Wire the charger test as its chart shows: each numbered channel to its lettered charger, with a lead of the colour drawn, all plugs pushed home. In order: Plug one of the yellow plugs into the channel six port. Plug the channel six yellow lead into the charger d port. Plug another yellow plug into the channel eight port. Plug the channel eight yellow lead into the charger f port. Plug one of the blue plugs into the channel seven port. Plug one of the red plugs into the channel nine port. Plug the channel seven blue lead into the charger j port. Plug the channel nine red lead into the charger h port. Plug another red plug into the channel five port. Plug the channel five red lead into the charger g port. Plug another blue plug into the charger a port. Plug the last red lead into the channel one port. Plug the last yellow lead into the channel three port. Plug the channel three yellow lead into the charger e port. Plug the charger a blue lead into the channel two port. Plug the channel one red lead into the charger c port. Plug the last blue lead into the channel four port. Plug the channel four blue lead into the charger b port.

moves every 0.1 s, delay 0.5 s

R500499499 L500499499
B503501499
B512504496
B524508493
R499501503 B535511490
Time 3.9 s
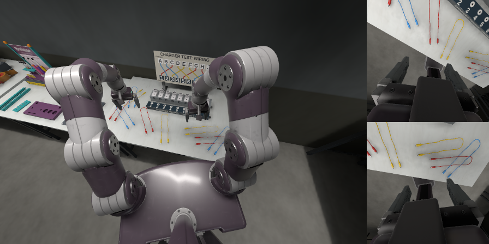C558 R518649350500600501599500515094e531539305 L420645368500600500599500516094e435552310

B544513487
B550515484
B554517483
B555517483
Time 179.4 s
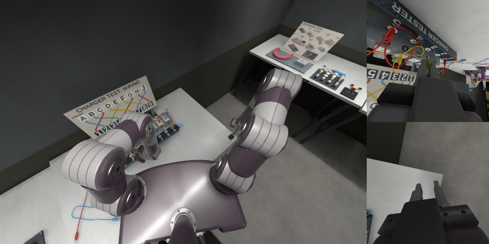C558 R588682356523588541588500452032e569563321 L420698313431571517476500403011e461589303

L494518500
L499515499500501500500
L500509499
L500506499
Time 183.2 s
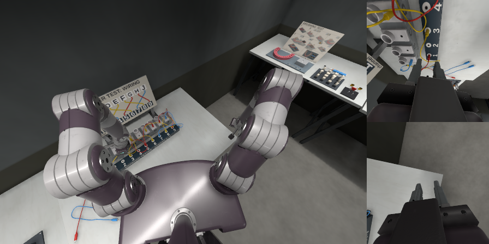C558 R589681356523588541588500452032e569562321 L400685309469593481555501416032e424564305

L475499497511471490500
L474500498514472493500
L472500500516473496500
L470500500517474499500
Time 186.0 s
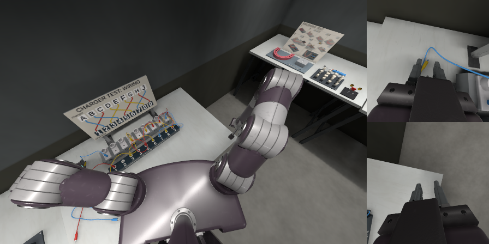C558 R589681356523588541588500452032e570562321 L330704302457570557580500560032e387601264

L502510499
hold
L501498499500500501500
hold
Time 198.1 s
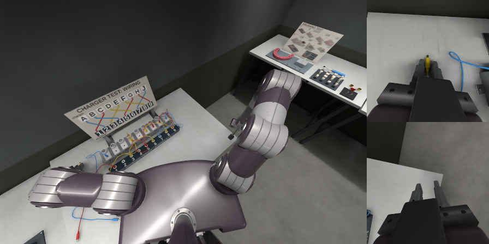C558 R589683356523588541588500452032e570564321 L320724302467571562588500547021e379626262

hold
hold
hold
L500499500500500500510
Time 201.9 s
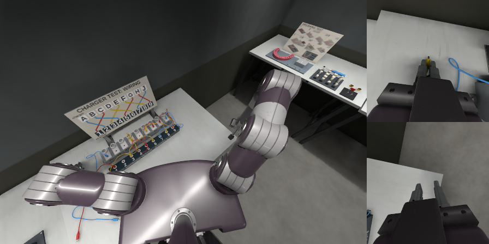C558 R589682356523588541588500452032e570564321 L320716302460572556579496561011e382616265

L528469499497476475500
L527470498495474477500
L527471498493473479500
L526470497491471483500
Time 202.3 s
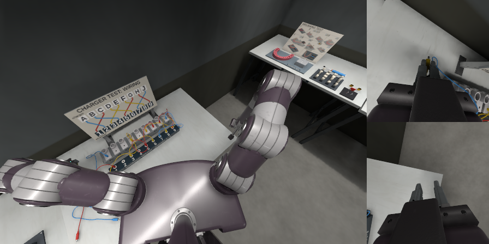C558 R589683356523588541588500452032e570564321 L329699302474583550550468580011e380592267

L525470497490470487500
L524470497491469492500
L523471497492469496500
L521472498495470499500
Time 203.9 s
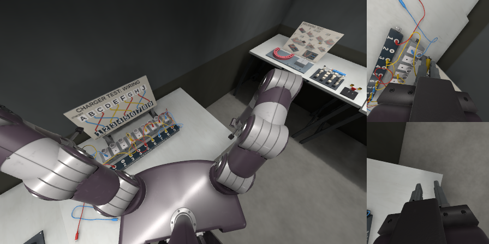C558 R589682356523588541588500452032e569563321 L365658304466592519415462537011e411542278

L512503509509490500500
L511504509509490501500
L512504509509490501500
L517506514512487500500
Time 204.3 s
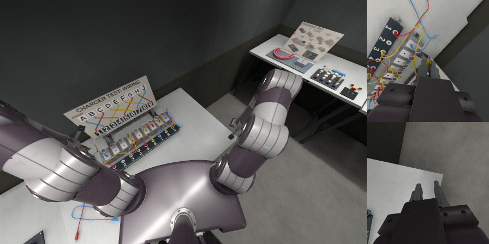C558 R589682356523588541588500452032e569563321 L369657306463590524413457523011e413541279

L526514523517480500500
L534521530520475499500
L539524533521474498500
L542526534520475496500
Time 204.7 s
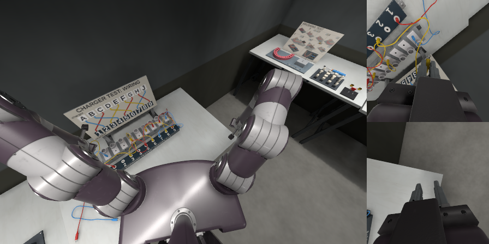C558 R589682356523588541588500452032e569563320 L374659311458586529411455503011e414543282

L543527534519477495500
L543527534517478494500
L543527534516479494500
L542528533515480494500
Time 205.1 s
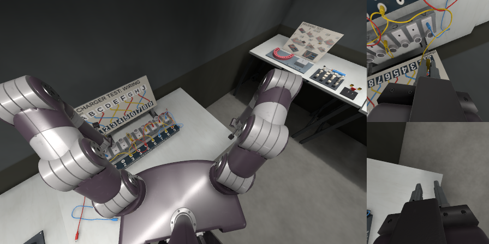C558 R589682356523588541588500452032e569563321 L389667324447577535417462459011e420554302

L539531529513481494500
L530532524510485494500
L514531515505491496500
L501524506502496498500
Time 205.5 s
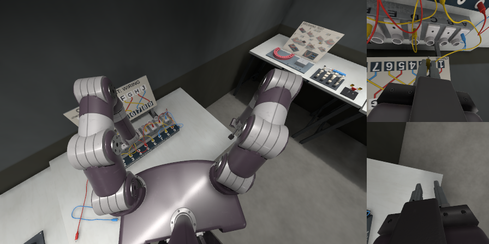C558 R589682356523588541588500452032e569563320 L407680339440572535436483425011e443569317

L497511501
Le497509476
Le497507477
hold
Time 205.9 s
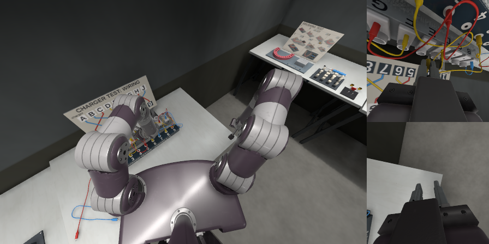C558 R588682356523588541588500452032e568563320 L420694350437571531455499411011e455586317

L499500500
hold
hold
hold
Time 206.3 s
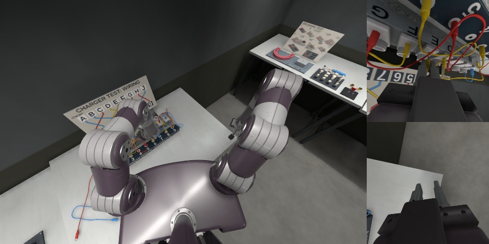C558 R589682356523588541588500452032e569563320 L420697350437571532455500411011e455588317

hold
L499499498
hold
hold
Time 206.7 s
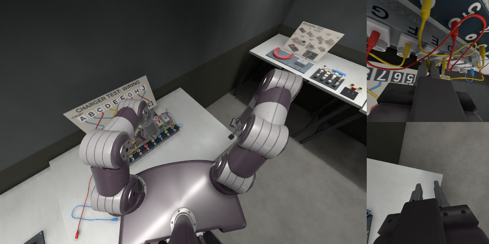C558 R589682356523588541588500452032e569563320 L419697350437571531455500410011e455589317

Re500500501 L499504499e499506496
Re500500502 L498508499e499510496
L499507500
L499506499
L500506499
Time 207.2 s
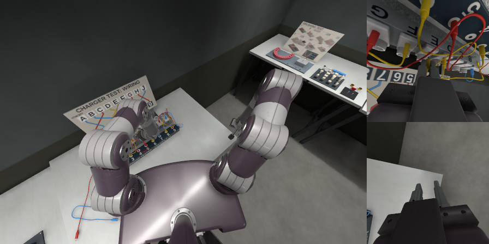C558 R589682356523588541588500452032e569563320 L419697350437571531455500411011e455588317

L499507498
L499508498
Re500500501 L499509497e499509497
L499510497
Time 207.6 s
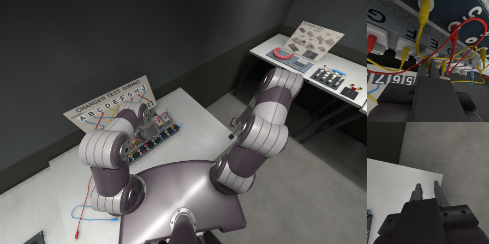C558 R589681356523588541588500452032e569562320 L419700351437571531455500410011e455592317

L499508497
L499508497
hold
hold
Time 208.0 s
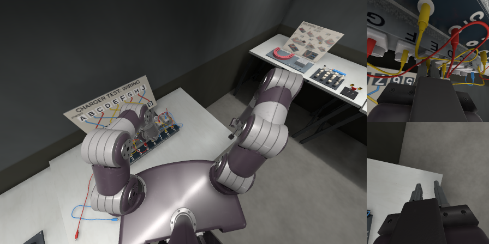C558 R588681356522588541588500452032e569562321 L419702351436570532455500410011e455594317

L499503498
L499500498
Re500500501 Le498498496
L500499499500499499517
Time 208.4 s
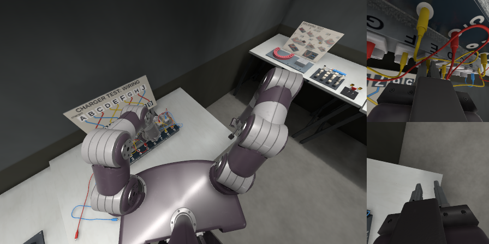C558 R588681356522588541588500452032e569562321 L419703351436569533455501410011e455595317

hold
L499499499500500500500
hold
L500497498
L506483496500502499500e502484488
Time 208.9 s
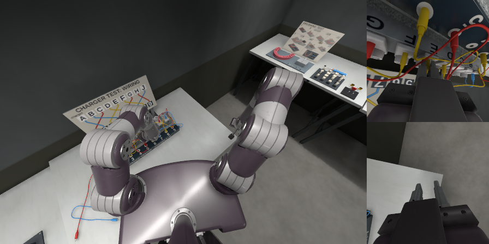C558 R589681356523588541588500452032e569562321 L419702350437571532456500410013e455594315

Re499501498 L510467493499503498500e502469477
Re498501496 L500458486498503494500e490455472
L484458480497503490504
L464470478496499487500
L450485476495495486500
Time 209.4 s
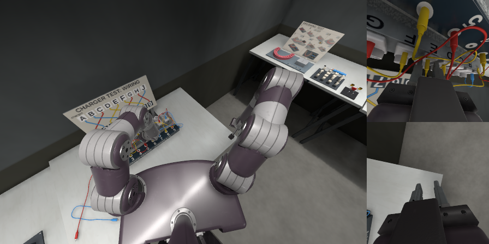C558 R589681356523588541588500452032e569562321 L420701350437571531455500410028e455591312

L447492471495494485500
L449495464495494483500
L453497459495495483500
L457499457495497483500
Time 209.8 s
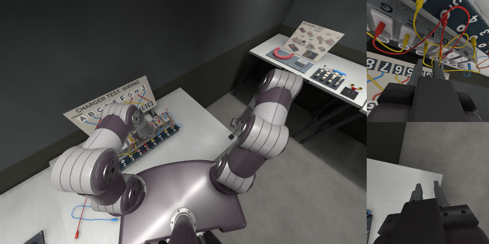C558 R588682356522588541588500452032e568563320 L417684344447579532451503413032e445572300

L467500463495499486500
L476501472495501490500
L480501476496501492500
L482501476496501492500
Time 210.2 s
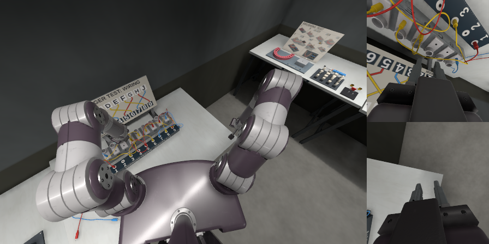C558 R589682356523588541588500452032e569563320 L395681330466592522460507409032e426564291

L483502475496502491500
L484505474495503491500
L484506473494503492500
L484505472494504492500
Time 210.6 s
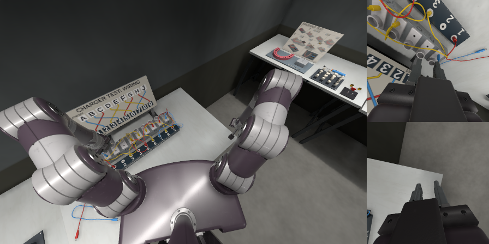C558 R589682356523588541588500452032e569563320 L381681316485598516462509408032e406559291

L483510464493506490500
L479516452490508488500
L479524445488510487500
L484531444488510488500
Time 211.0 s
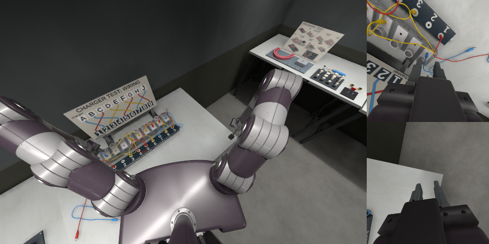C558 R589682356523588541588500452032e569563320 L374683305499600510459509409032e393560287

L489536449488509490500
L492540455489509491500
L495538470493507494500
L499532487496503498500
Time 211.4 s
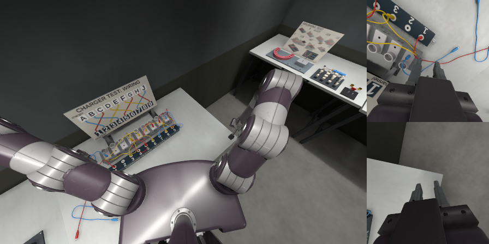C558 R589682356523588541588500452032e569563320 L365688288517599496451505413032e381571279

L501520497
L501507500500501501500
hold
hold
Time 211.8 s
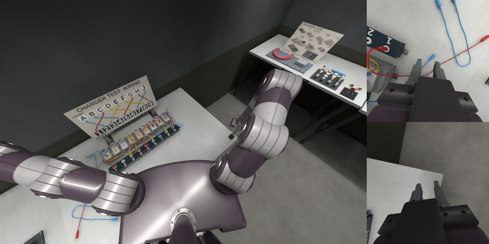C558 R589682356523588541588500452032e570563321 L360705266531592478440501420032e372592273

hold
hold
hold
L502500501
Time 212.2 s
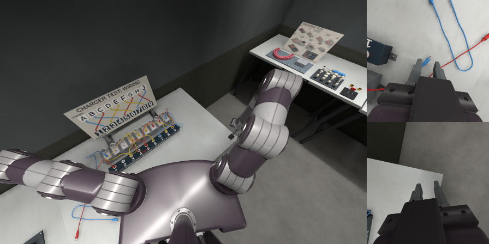C558 R589682356523588541588500452032e569563320 L360712265532592475439500421032e371597273

hold
hold
hold
L500501500500506501500
L500503500500512501500
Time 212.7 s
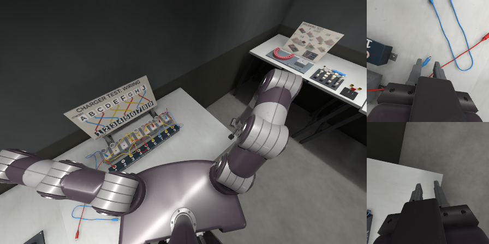C558 R589682356523588541588500452032e569563320 L360712265531592476438500421032e371597273

L501505500501516500500
L501506500501518500500
L500506500501519501500
L500506500501519501500
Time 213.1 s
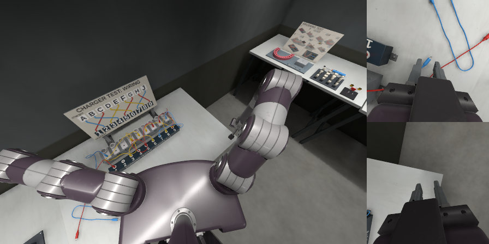C558 R589682356523588541588500452032e569563321 L360713265530592474435499424032e371597274

L500507500500518501500
L500508501500515501500
L501511501501509500500
L501513500
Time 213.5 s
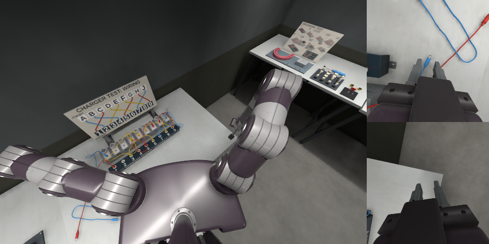C558 R589682356523588541588500452032e569563320 L360716265522592468417500444032e372598277

L500510499
L500505499
L501502499500500501500
L501500500500500501468
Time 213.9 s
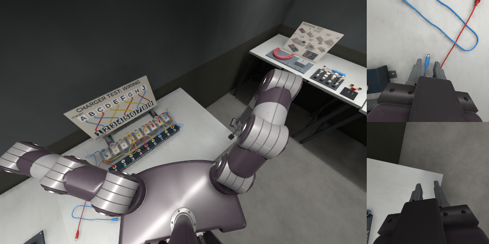C558 R589682356523588541588500452032e569563320 L360720266514593465407500463032e372601280

L501499500
hold
hold
hold
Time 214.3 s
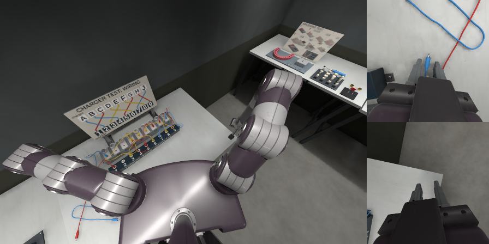C558 R589682356523588541588500452032e569563320 L360724266514593465407500463032e372604280

hold
L501481500502500499500
L502462502506500498500
L506453506514501498500
L509450510522502500500
L508450511522506506500
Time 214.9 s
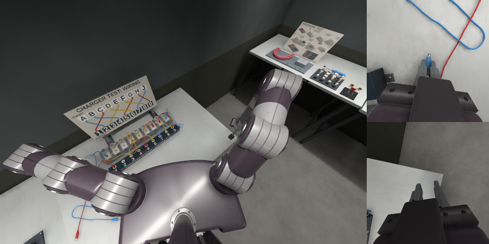C558 R589682356523588541588500452032e569563320 L360724266513593465407500463011e372604280

L507452511518511514500
L507455510512515519500
L508458509506517522500
L511462513507516522500
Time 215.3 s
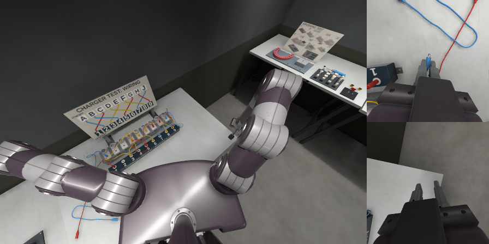C558 R589682356523588541588500452032e570563320 L361708269514597480406506465011e375582274

L516466519512514519500
L522474525519512513500
L528483528524510507500
L532494530527508501500
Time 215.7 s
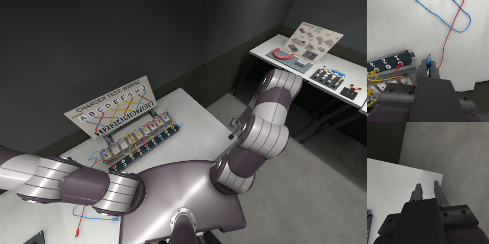C558 R589682356523588541588500452032e569563321 L364687274489599502402490484011e386560270

L533503531529506497500
L531514529529505494500
L527522526529505492500
L524530522528505490500
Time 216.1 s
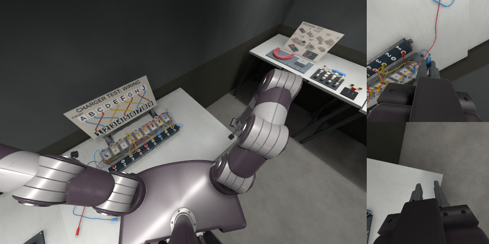C558 R589682356523588541588500452032e569563320 L371674283467591526406466498011e392553266

L521536518527504488500
L520541516526505487500
L518543514523506489500
L513538509515505493500e511558495
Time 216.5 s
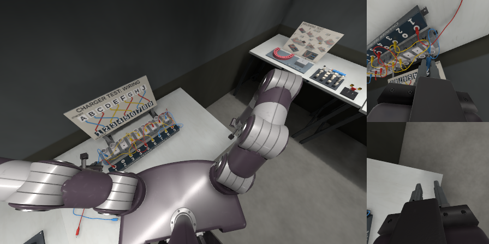C558 R589682356523588541588500452032e569563320 L385678296475574563404474493011e378573259

L507529505506503496500
L504515502
L501505501
L500500500500500500500
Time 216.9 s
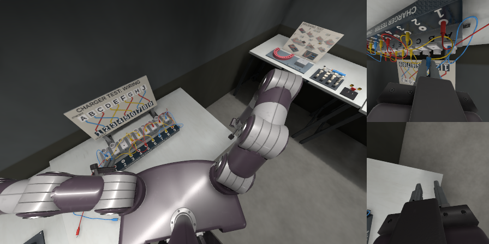C558 R589682356523588541588500452032e569563321 L394694305492546589400494494011e371609250

hold
hold
L501504499
L501508500
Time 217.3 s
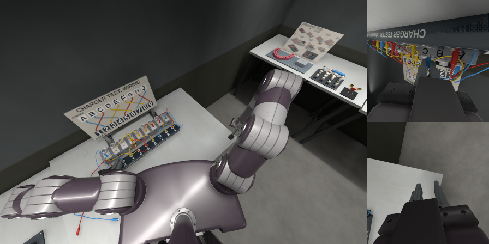C558 R589682356523588541588500452032e569563321 L396705307498538593400500498011e374619251

L500507500
L499505499
L500506499
L500507499
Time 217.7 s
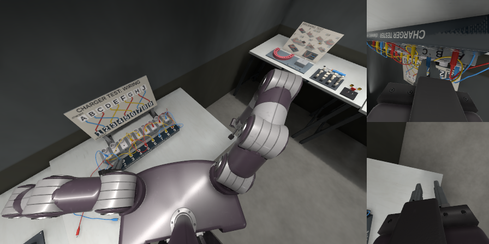C558 R589682356523588541588500452032e569563321 L396705307498537593400500498011e374620251

L500508499
L500509500
L500509500
L500507500
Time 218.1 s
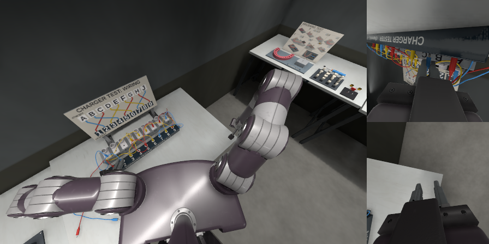C558 R589682356523588541588500452032e569563321 L396709307498537593400500498011e374623251

hold
hold
hold
L500504499
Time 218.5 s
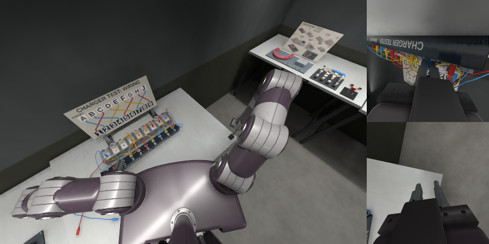C558 R589682356523588541588500452032e569563321 L396711307498536593400500498011e375625251

L501500499
hold
L501500499499500500517
hold
hold
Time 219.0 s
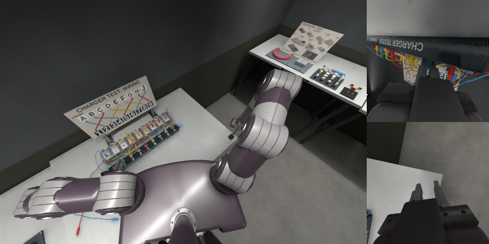C558 R588682356523588541588500452032e569563321 L396711307498535594400500498011e374626250

hold
L500498498
L500491489
L501482478
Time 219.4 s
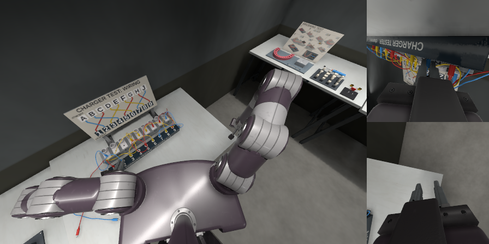C558 R589682356523588541588500452032e569563321 L397711307498537593400500498026e375625250

L503471471499499500500
L504463471499498500504
L506463479500500500500
L506469488501503500500
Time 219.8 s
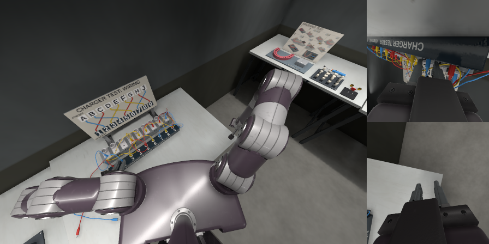C558 R589682356523588541588500452032e569563320 L397710306498537593400500498028e375623247

L504482495
hold
L500499501501501499500
L500499500
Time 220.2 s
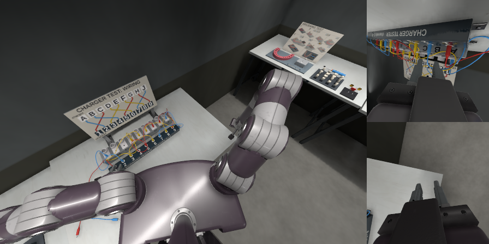C558 R589682356523588541588500452032e569563321 L397697294495539592400500495028e377608231

hold
hold
hold
B498502500
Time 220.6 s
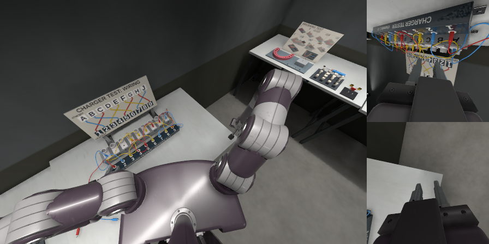C558 R589682356523588541588500452032e569563321 L399690292498538592400500498032e378604229

B491507500
B481515500
B472523500
B465530500
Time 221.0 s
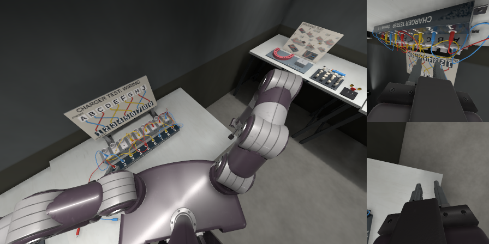C558 R589682356523588541588500452032e569563321 L399690292498537593400500498032e378604229

B458535500
B454538500
B453539500
B454539500
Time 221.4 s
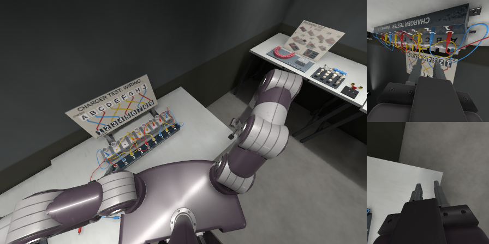C558 R588683355522589541588500452032e567563316 L398690291498538593400500498032e376604224

B456537500
B460533499
B466528499
L502499502 B475521500
